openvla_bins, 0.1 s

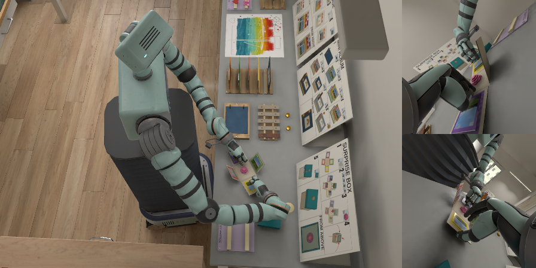R 228 227 1647, -9 14 99, -38 -92 10, 34, tips 13 15 105, 20 61 106, 5 61 105. L 181 130 1731, 38 72 58, -57 -31 76, 0, tips 18 -37 68, 14 -40 104, 5 -37 62. Base. Camera 1603, -6 -47 -88

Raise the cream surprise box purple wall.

127 124 125 128 128 128 59 128 128 128 128 128 128 128 128 128 128 128 128 128 128 128 0 128 128 128 128 128 128 128 128 128 128 128 128
